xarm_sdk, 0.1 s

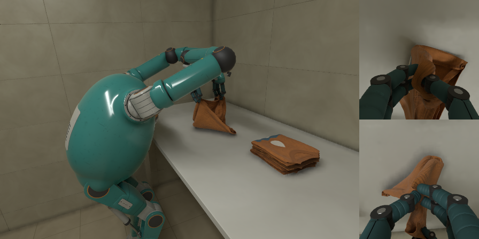R 425 -6 193, 26 4 -97, 0 100 4, 0, tips 0 -4 146, 12 5 147, -12 8 148. L 568 -4 186, 14 6 -99, 0 -100 -6, 0, tips 0 7 146, 12 -6 147, -12 -6 147. Base. Camera -102 -993 490, 36 87 -34, 91 -40 -5
right.set_servo_cartesian([425.4, -5.9, 192.6, 177.8, 14.8, 179.5])
right.set_gripper_position(0)
right.move_thumb(0.0, -4.5, 146.3)
right.move_index(11.5, 5.0, 146.6)
right.move_middle(-11.5, 7.7, 147.7)
left.set_servo_cartesian([567.9, -4.2, 185.6, -176.7, -8.2, -0.6])
left.set_gripper_position(0)
left.move_thumb(0.0, 6.5, 146.4)
left.move_index(11.5, -6.1, 147.4)
left.move_middle(-11.5, -5.5, 147.1)
base.move(0.0, 0.0, 0.0)

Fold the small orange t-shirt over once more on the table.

right.set_servo_cartesian([424.8, 8.7, 196.6, 178.9, 15.1, 179.7])
right.move_thumb(0.0, 22.7, 128.9)
right.move_index(11.5, -14.9, 135.5)
right.move_middle(-11.5, -15.3, 135.1)
left.set_servo_cartesian([567.9, 9.7, 188.6, -178.1, -8.2, -0.4])
left.move_thumb(0.0, -21.1, 129.3)
left.move_index(11.5, 15.8, 136.0)
left.move_middle(-11.5, 15.2, 135.5)
base.move(-0.1, 0.0, 0.0)
